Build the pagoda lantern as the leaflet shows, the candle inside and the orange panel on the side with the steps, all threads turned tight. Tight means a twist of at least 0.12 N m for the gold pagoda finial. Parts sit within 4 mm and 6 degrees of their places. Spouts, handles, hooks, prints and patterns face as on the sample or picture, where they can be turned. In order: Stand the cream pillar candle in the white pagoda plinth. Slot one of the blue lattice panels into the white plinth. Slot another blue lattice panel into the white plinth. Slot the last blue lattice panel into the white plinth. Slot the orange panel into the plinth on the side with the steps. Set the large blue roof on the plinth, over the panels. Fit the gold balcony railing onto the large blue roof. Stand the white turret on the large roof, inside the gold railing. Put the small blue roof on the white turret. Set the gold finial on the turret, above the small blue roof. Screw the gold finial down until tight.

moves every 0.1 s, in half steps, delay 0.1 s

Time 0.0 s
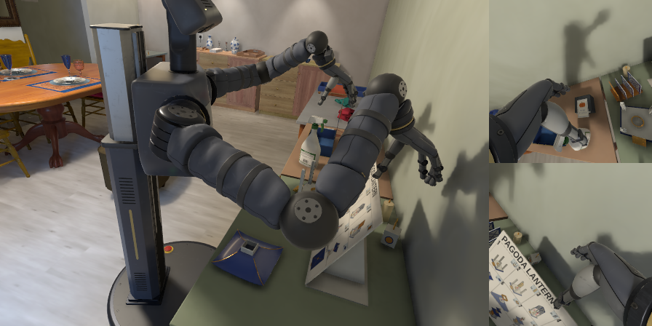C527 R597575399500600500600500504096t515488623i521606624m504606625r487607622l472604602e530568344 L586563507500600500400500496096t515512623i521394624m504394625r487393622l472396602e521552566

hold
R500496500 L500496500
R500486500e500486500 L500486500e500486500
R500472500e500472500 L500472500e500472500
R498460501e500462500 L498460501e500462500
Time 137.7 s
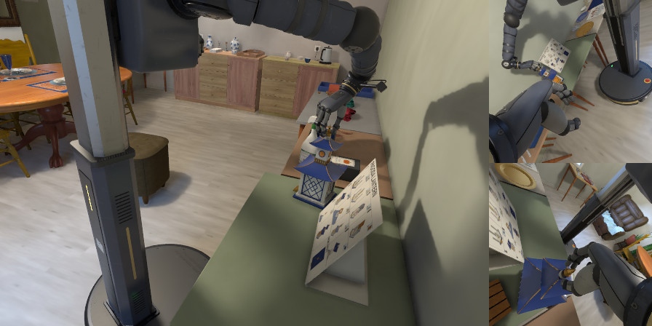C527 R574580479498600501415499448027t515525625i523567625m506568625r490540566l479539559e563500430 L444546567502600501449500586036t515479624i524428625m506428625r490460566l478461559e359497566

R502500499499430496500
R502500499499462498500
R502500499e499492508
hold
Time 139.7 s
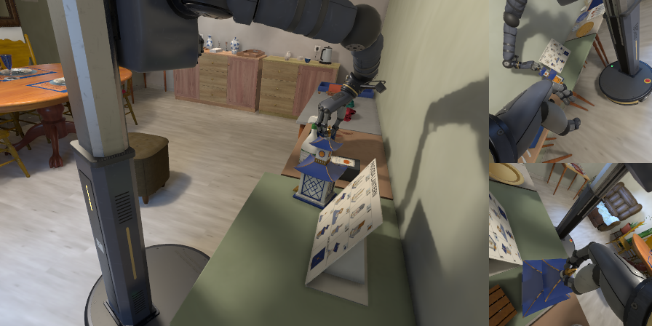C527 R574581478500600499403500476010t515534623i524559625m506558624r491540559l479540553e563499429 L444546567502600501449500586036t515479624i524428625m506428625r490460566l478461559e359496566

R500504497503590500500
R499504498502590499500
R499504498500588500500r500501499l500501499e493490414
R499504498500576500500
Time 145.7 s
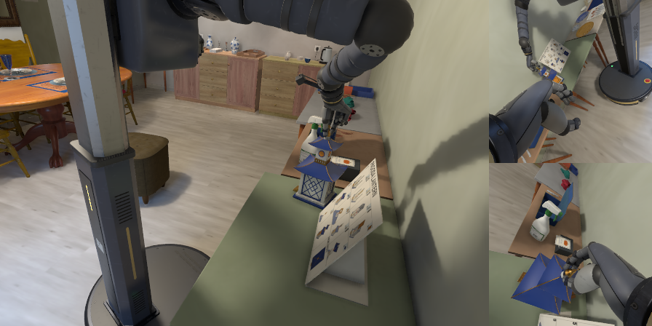C527 R574580478500600500563500577010t515533624i524557625m507559625r491540561l479540555e558497386 L444546567502600501449500586036t515479624i524428625m506428625r490460566l478461559e359497566

R500506500500530500500t502518494m499491496l500500498
R502506499500538500500t503521492i498491496m499490495r499501498l500501498
R502506499500550500500t504523491i498490496m499488495
R500504500498560501500t504524490i498489495m499488494
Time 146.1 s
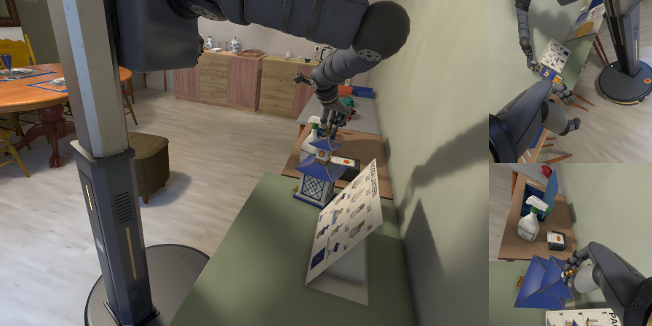C527 R574581478500600501580499560010t514533624i523557625m506559625r490541558l479540552e558499388 L444546567502600501449500586036t515479624i524428625m506428625r490460566l478461559e359497566

R500504500498556501500r500501499l500501499
R500506500498544501500i498490496m499487493
R500504497498528501500
R500504497500514500500t508524491m499486494r500502499
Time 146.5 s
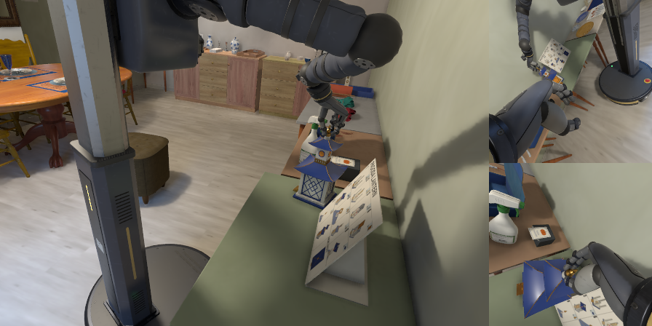C527 R574581479500600500596500528009t511534623i524556624m506560625r490541557l478541551e559504395 L444546567502600501449500586036t515479624i524428625m506428625r490460566l478461559e359497566

R500504497500508500500
hold
R499504498498502501500
Re502496506
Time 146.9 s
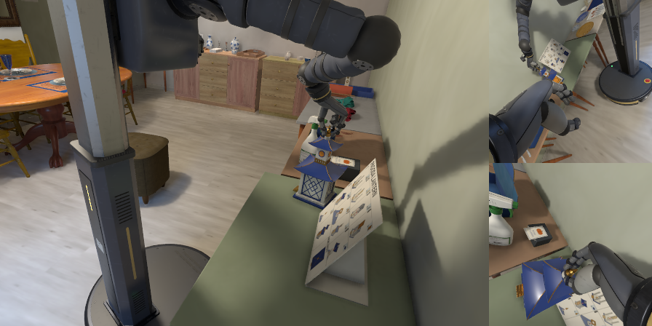C527 R574581479500600501597500523009t512534623i524557624m505560625r490543556l478541551e560504397 L444546567502600501449500586036t515479624i524428625m506428625r490460566l478461559e359497566

Rt508523490
hold
R499504498500504500500
R500504500500514500500
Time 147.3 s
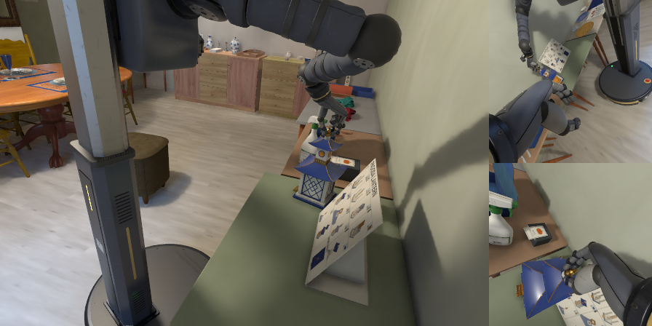C527 R574581478500600500597500523009t513534623i524557624m505560625r490543556l478541551e560504397 L444546567502600501449500586036t515479624i524428625m506428625r490460566l478461559e359497566

R500504500498524501500
R500504500498530501500
R499504498498530501500
R499504498500520500500
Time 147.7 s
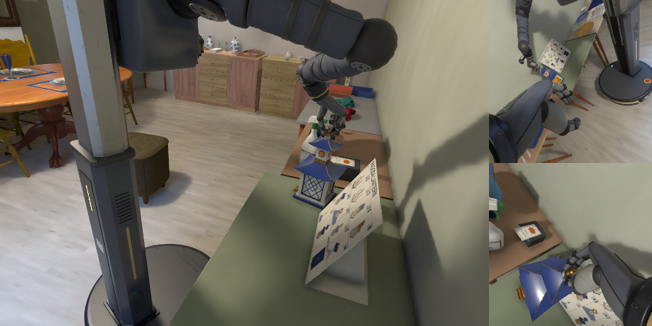C527 R574581479500600500600500506009t515534623i524556624m505560625r490543556l478541551e560506401 L444546567502600501449500586036t515479624i524428625m506428625r490460566l478461559e359497566

hold
hold
R499504498498498501500t505518494i498492497m500489495
R500502497498494501500t501506498i499497499m500496498
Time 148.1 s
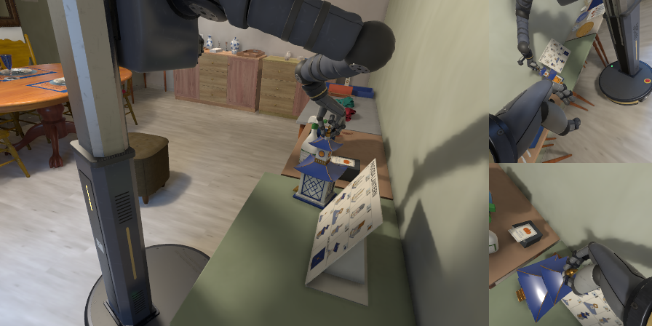C527 R574581479501600501600499500009t515534623i524556624m505560625r490543556l478541551e561507402 L444546567502600501449500586036t515479624i524428625m506428625r490460566l478461559e359497566

R499500496498482501500t500499500i500501500m500501500
R497500497500468500500t500498500i500502500m500502500
R497498497500458500500t501498500i500503500m500503500
R499498496501456502500t501497500i500504500m500504500e494478465
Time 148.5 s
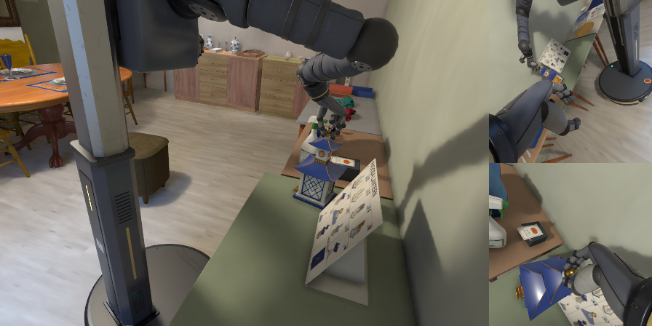C527 R574581478501600500598499517014t514531623i524559625m505562625r490543556l478541551e560505399 L444546567502600501449500586036t515479624i524428625m506428625r490460566l478461559e359497566

R500498497501470502500t500495500i500508500m500506500r500498504l500500503
R500498500500488500500t500496501i500508500m501504500r500499503l500499503
Rt500497501i500506501r500498507l501498506
Ri500502501r500500504l500499504
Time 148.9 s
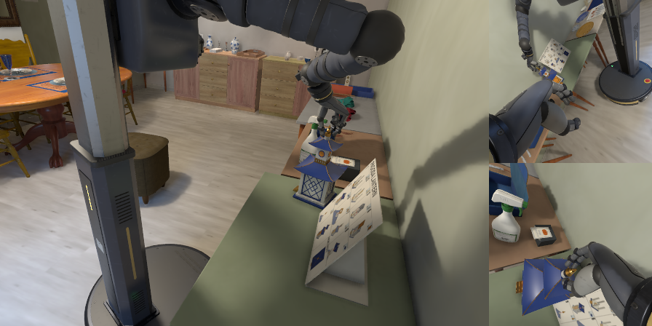C527 R573580478500600500594500535025t514527624i524567625m506568625r490542559l478541554e559502394 L444546567502600501449500586036t515479624i524428625m506428625r490460566l478461559e359497566

Rt501504500i500498500m500496500r500499506l501499505
R502500499i500489500m500490500
R502500499500502500500t500505500m500495500
Ri500495500m500495500l500500501
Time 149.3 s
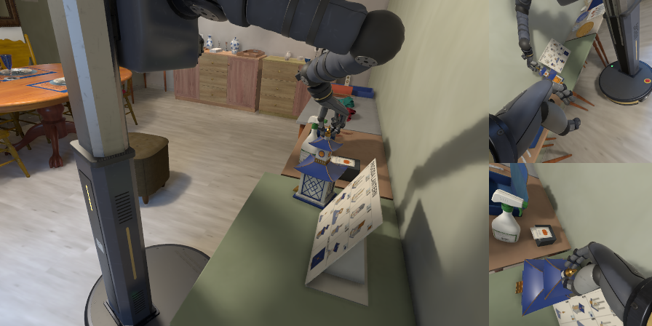C527 R574580478500600500594500534017t515530624i524563626m506562626r490541565l479539559e559502394 L444546567502600501449500586036t515479624i524428625m506428625r490460566l478461559e359497566

R498500501500502500500t500503501i500497500m500501500
Rt500503500i500499500
Rt501508498i499495499m500495498r500500499l500500499
R499500498500502500500t502514495i498491497m500490496r500500497l500500497
R500500500m500491497l501500497
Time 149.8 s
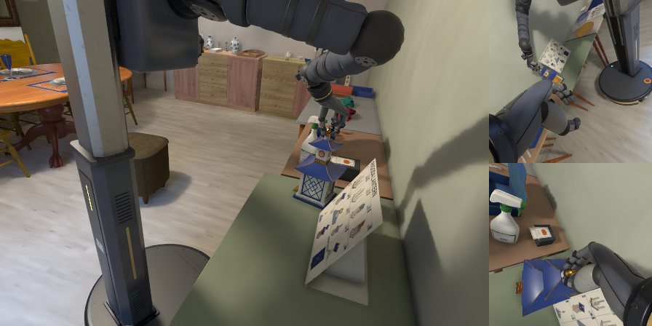C527 R574580478500600500594500533013t515533624i524559626m506562626r490541566l479539560e560502395 L444546567502600501449500586036t515479624i524428625m506428625r490460566l478461559e359497566

R500500500500504500500t501516494i498490496m499492496r500500497
R500502500500508500500t501517493m499492496r500500497l501501498
R500504500500516500500l501500498
R501506502500522500500t502517494m500493497r500500497l500500498
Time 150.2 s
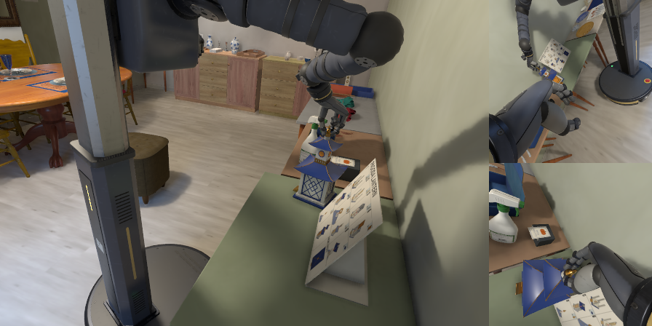C527 R574580478500600500595500530010t515533624i524557625m506559625r490540562l479539556e560503395 L444546567502600501449500586036t515479624i524428625m506428625r490460566l478461559e359497566

R500504500500530500500t503518494m500492497r500500497l500500498
R498504501500538500500t504521492i498491496m500490496l500500498
R500504500498550501500t506524491i498489496m500489495r500501497l500501498
R500504500498560501500t507525490m499487494l500501498e506520553
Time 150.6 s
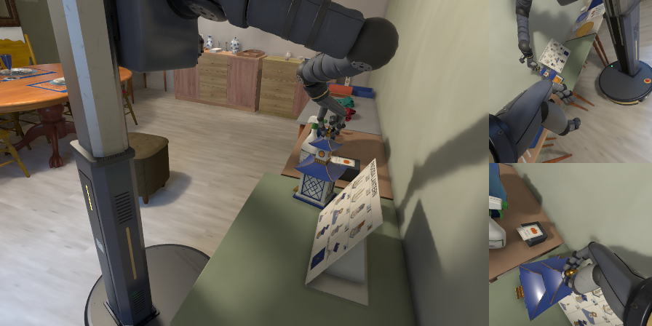C527 R574581478501600500600499509009t512534623i524556625m506560625r491540559l479540554e560506400 L444546567502600501449500586036t515479624i524428625m506428625r490460566l478461559e359497566

R500504500500556500500
R499504498500544500500t509525490r499501499l500501499
R500504497498528501500
R499504498498514501500
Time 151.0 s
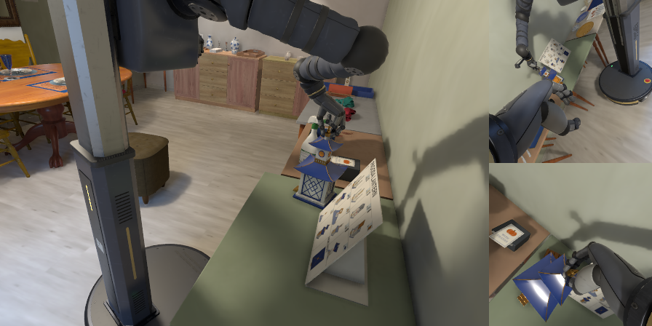C527 R574581479501600500597499475008t510534623i524554624m506561625r491541557l479541552e561509409 L444546567502600501449500586036t515479624i524428625m506428625r490460566l478461559e359497566

R499504498501508502500t511524490i498493497m500485493r500501499
hold
R499504498498502501500
R499504498498502501500
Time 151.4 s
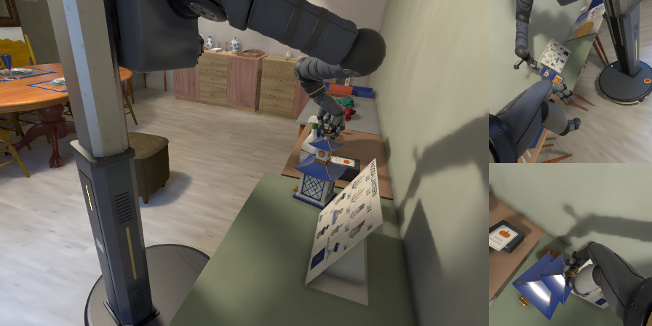C527 R574581479500600501594500465008t511534623i524554624m507562625r490542556l478541551e561510411 L444546567502600501449500586036t515479624i524428625m506428625r490460566l478461559e359497566

hold
Rt512524490
R500500500500500500500
hold
